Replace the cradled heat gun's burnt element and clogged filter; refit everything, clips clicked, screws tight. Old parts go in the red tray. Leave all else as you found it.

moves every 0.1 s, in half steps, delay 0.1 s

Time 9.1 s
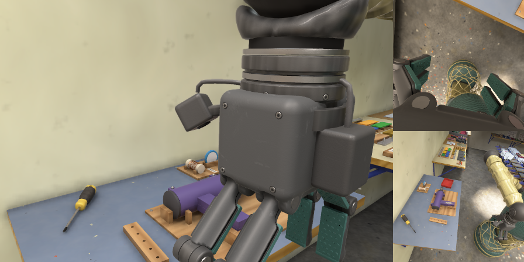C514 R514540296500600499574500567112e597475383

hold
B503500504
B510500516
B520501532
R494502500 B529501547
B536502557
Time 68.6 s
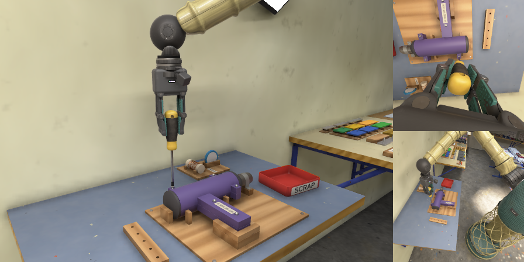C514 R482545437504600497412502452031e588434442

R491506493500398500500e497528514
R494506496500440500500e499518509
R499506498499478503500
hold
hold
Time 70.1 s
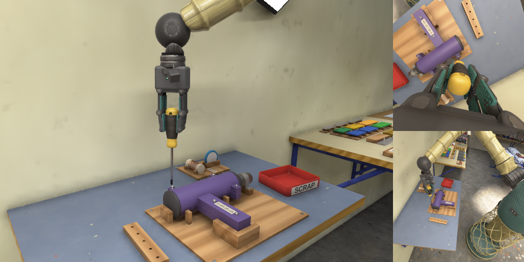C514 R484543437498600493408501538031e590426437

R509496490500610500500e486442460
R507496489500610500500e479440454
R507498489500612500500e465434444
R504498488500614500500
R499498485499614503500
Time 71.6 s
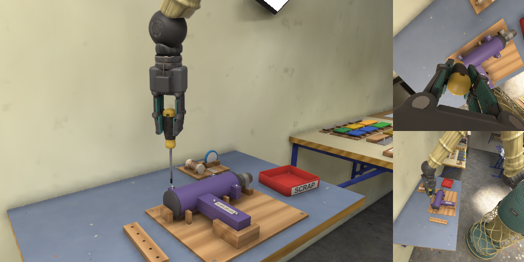C514 R482543432502600507590501456031e538393375

R491500505501614502500
R494498506501616502500
R495498510501616502500e439532448
R498500511501616502500
R500500513501614502500
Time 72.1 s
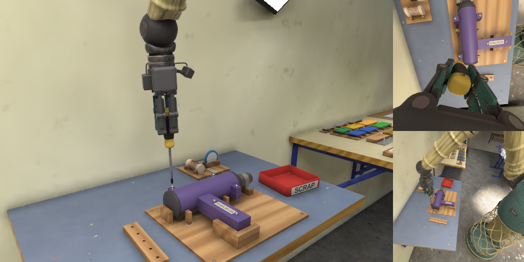C514 R480543434507600502504502400031e521401359

R501498510501602502500
R503498508500582500500
R504502505500552500500
R503506501500522500500
R502510499
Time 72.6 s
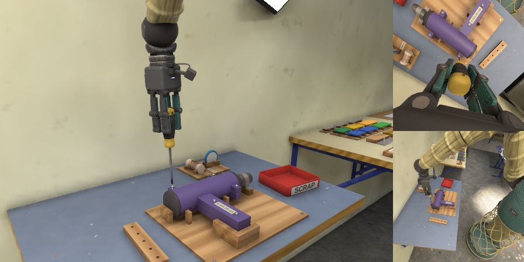C514 R480543436506600498444502417031e512407352

R499512498
R499508498
hold
hold
R498504494500450500500
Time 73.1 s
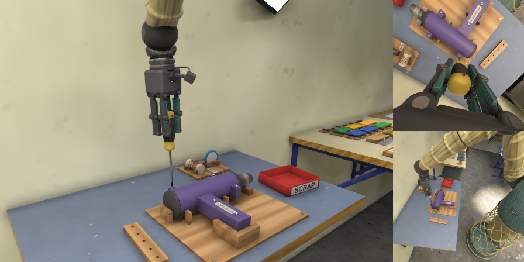C514 R480545436507600498444502417031e512408353

R496504489500400500500e544466539
R497504486500380500500e556460550
R499504485498378501500e563460556
R502504487498378501500e567462561
R506504487498378501500e571466568
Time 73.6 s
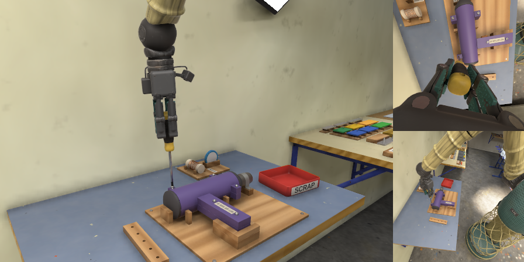C514 R480545432506600505542502409031e525399363

R509504488498378501500e578470574
R510504492498378501500e582476581
R511504496498378501500e586484590
R512504498498378501500e591490595
R513504500498378501500e593500600
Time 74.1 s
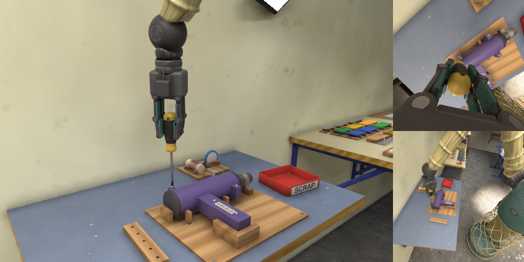C514 R484545430500600508600501497031e545393382

R511504502498376501500e597510605
R511504507498376501500e602524612
R510504509498378501500e606538617
R508504510498378501500
R507504513498378501500
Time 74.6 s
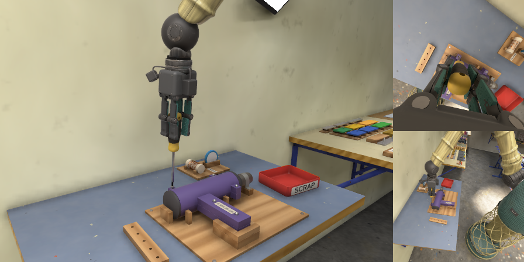C514 R487545432494600503545499589031e569399408

R503504514496380501500
R499504515496382501500e584584604
R496504512498384501500e568586590
R493504511498388501500e552582575
R491504510498388501500e537576561
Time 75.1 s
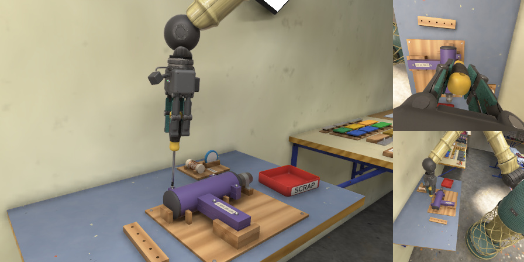C514 R486545436496600496443501582031e587417431

R490504508498388501500e525570551
R489504504498390501500e513564542
R488504502500390500500e504556535
R485504501500388500500e497550527
R486504497499386498500e490542520
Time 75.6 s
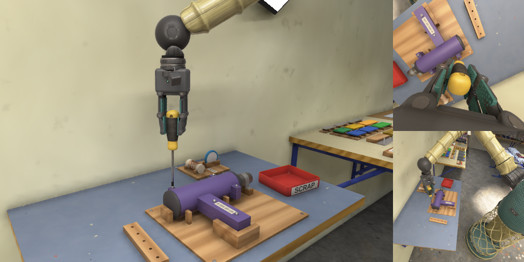C514 R483545437502600494400502495031e589432441

R485504495500384500500e489536517
R488504491500384500500e490530514
R490504491500394500500e491526512
R494504494500436500500
R497504497500476500500
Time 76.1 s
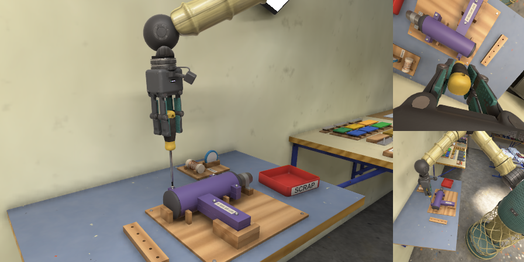C514 R481545436507600498442502418031e586438443

hold
hold
R502492499499500503500
R502480499499508503500
R505464502498548501500
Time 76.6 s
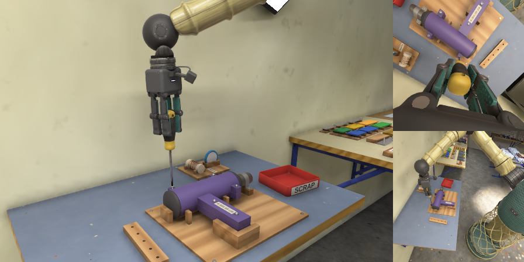C514 R481543436506600497442501418031e588438444

R508454504500590500500e519468487
R511456500500608500500e524464485
R516466498500608500500e526462482
R520476497500608500500
R523484492498610501500
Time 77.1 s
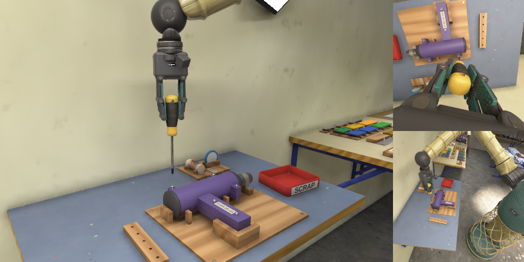C514 R484534437501600494400501497031e594428439

R525490487500608500500e520452474
R526494482500606500500
R527498480500606500500
R526498478500606500500
R527498473500608500500e492428441
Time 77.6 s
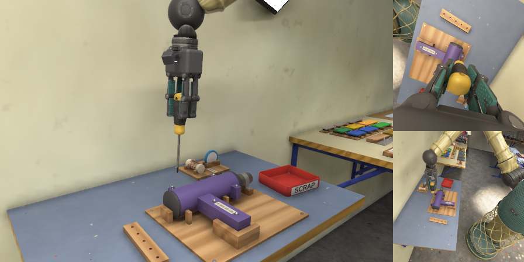C514 R491533432495600495443501582031e597412429

R528496471500608500500
R525498470498608501500
R523498468498612501500
R522498467500618500500e437418389
R522496467500620500500
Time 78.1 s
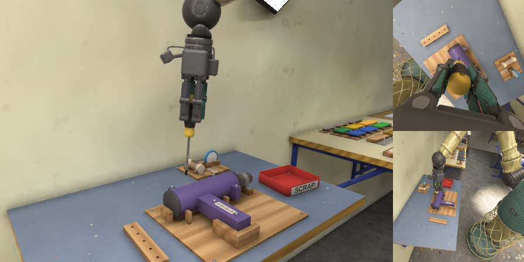C514 R498533425493600502543501590031e586391405

R521496469500620500500
R518498472500620500500
R517500475498618501500e420466390
R514500480498618501500e426478401
R515498482498620501500e428488405
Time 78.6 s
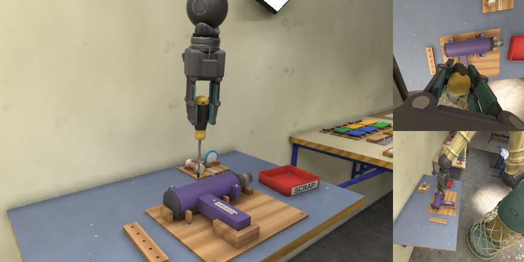C514 R503533418499600507600501501031e565379375

R514498485500620500500e429496409
R510498488500618500500e429504415
R511500494500618500500e429510421
R510500499500620500500
R511500500501620502500
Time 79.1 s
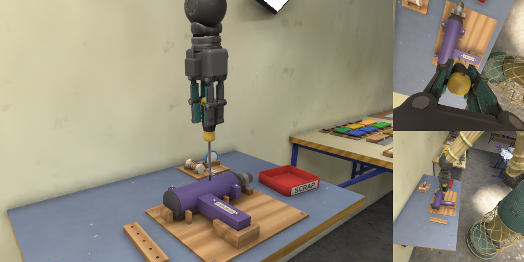C514 R506533416506600504545501411031e546381352

R511498502501618502500
R510498503500608500500e443526453
R506500506500594500500e451526464
R505500507500576500500
R504500505500558500500
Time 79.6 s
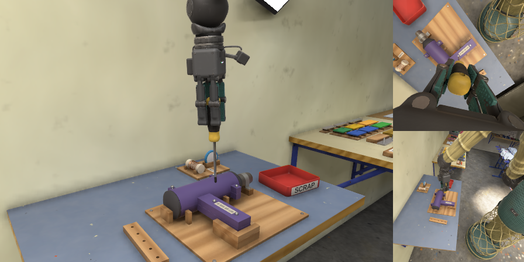C514 R508533417507600498454501411031e532387340

R503500501500532500500
R502506499500512500500
R502508499
R500508500
R500506500
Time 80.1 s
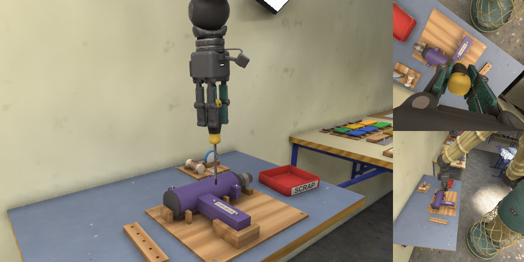C514 R509535417506600497441501419031e529389339

R500506500
R500504500
R500502500
hold
R501500497
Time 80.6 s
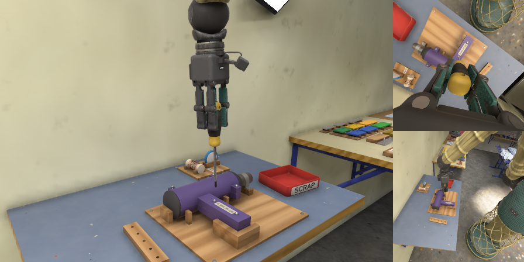C514 R509536417506600497442501419031e528390340

hold
hold
hold
R505512507
R509528514
R507534513
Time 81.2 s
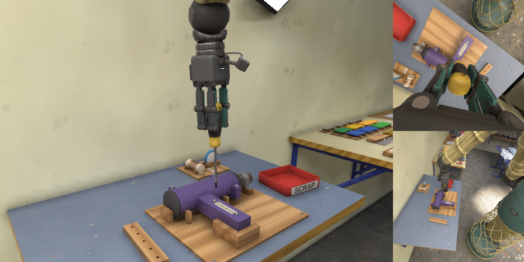C514 R509538418506600497442501419031e528391343

R502530506
R499522498501500502500
R501518496
R501514497
R500512500
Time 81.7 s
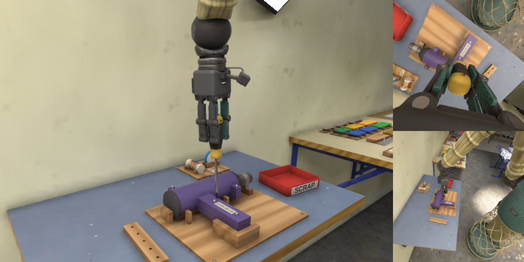C514 R510545419505600497441501419031e526393348

R500506500
hold
hold
hold
R500496500
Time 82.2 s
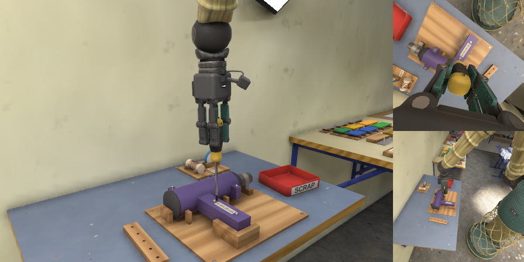C514 R510546419505600497441501419031e526393348

R499490498
R494488494
R488490490
R490496491
R497502497
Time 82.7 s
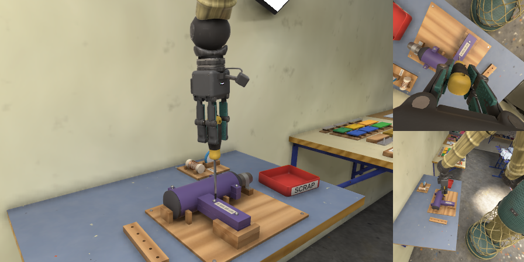C514 R508544418505600497442501419031e525393346

R500506500
R500508500
R500506500
hold
hold
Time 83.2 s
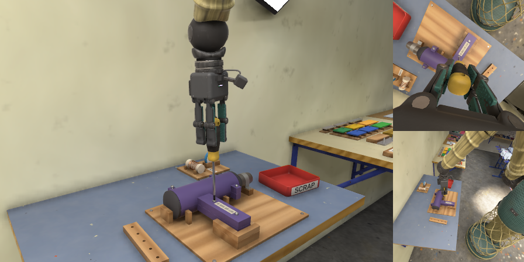C514 R508545418506600498441501419031e525394346

R496504495498450501500
R493506492497400499500e547474549
R496506489497380499500e561468559
R500504487498380501500
R504504488498378501500
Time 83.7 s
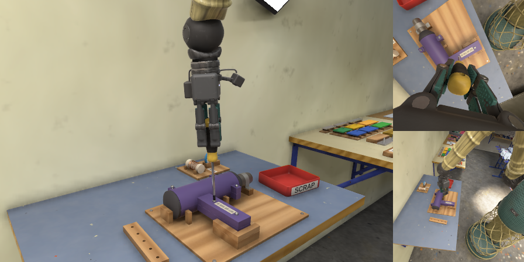C514 R507545416508600502506501400031e534388354

R506504487498378501500
R509504488498378501500e577476572
R511504490498378501500
R513502493498378501500
R513502495498378501500
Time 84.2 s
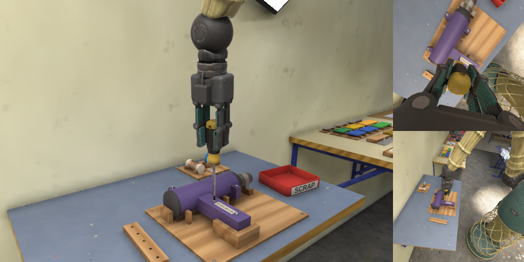C514 R510545413503600509593501463031e552382369

R515502499497378499500
R516502503496380499500e600508602
R515502507496380499500e611518613
R514502510497380499500e615530620
R512502510497380499500e619546623
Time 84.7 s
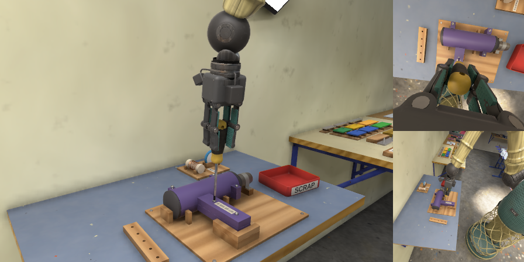C514 R513545413494600506574500568031e576384392

R509504514499380498500e619560623
R505504515499382498500
R502504516499384498500
R499504515500386500500e588588598
R496504512501390502500e570588583
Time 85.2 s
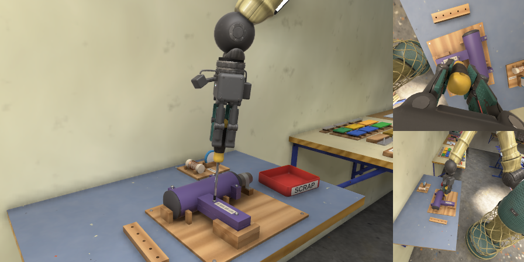C514 R515545417493600497473501596031e604403421

R491504510503392501500e552586573
R488504508501392502500e537580561
R487504507501390502500e527576552
R486504503501390502500e516568545
R485504501501392502500e505560538
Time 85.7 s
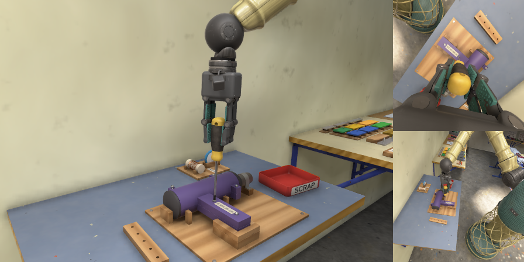C514 R512545420499600493404501527031e613423437

R486504497501392502500e498550530
R487504494501390502500e494542524
R487504492500388500500e488534519
R488504491500394500500e486528515
R493504492500432500500
